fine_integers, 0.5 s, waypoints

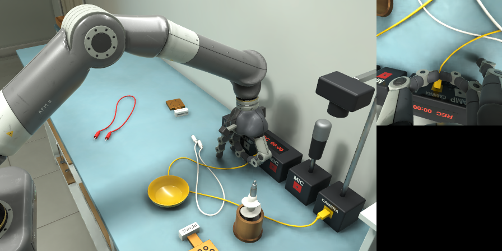R 739 71 40, 5 -15 -99, -29 94 -16, 0, tips 0 -11 159, 30 95 176, 0 9 161, -30 95 176. Base. Camera 318 -575 689, 28 77 -57, 94 -34 0
73917,7061,3973,-4585,30687,-2490,0,0,-1092,15897,3034,9511,17566,0,881,16117,-3034,9540,17614,0,0,0

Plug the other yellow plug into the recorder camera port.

74458,7357,4306,-4708,30536,-2476,0,0,357,14892,3034,9573,17567,0,-1443,14439,-3034,9528,17623,60,0,3
